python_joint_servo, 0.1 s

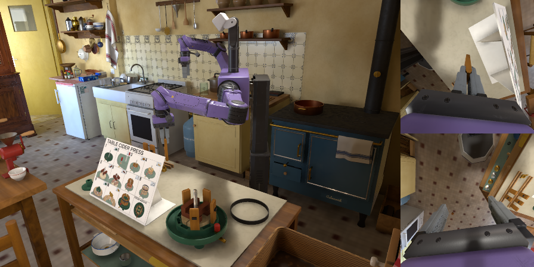R joints 152 54 64 115 -5 -124 100, 370 -206 486, 0 0 -100, 0 100 0, 94. L joints 100 105 91 116 -44 -125 -12, 351 497 298, 0 0 -100, 92 38 0, 11. Torso joints 808. Base. Camera -3 1705 794, 14 -93 -35, -99 -14 -4
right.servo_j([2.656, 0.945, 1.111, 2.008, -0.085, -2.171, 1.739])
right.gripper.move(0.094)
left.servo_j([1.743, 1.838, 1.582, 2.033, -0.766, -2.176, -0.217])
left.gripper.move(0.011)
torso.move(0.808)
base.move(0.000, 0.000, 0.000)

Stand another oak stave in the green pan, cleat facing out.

right.servo_j([2.658, 0.944, 1.111, 2.007, -0.084, -2.172, 1.740])
left.servo_j([1.697, 2.002, 1.660, 1.952, -0.745, -2.236, 0.005])
left.gripper.move(0.000)
